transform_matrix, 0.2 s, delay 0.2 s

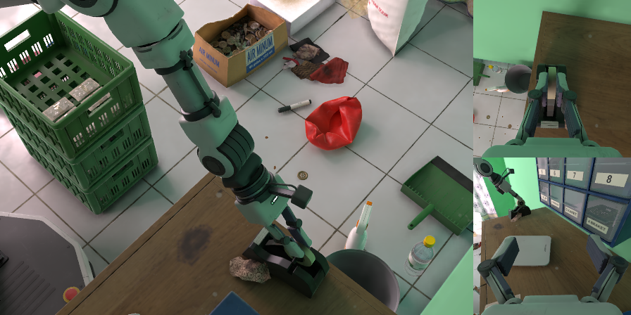R 590 -203 208, 56 83 -7, 83 -56 1, 96. L 722 381 118, 64 3 -77, 4 -100 0, 11. Camera 907 7 1019, -35 42 -84, 79 61 -2
right matrix: 0.030 0.828 0.560 0.590 0.066 -0.561 0.825 -0.203 0.997 0.012 -0.071 0.208; gripper: 0.096
left matrix: 0.766 0.043 0.642 0.722 0.032 -0.999 0.028 0.381 0.643 -0.001 -0.766 0.118; gripper: 0.011

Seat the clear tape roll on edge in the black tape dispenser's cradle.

right matrix: 0.029 0.828 0.560 0.590 0.066 -0.561 0.825 -0.203 0.997 0.013 -0.071 0.208
left matrix: 0.765 0.043 0.642 0.721 0.032 -0.999 0.028 0.382 0.643 -0.001 -0.766 0.097; gripper: 0.008
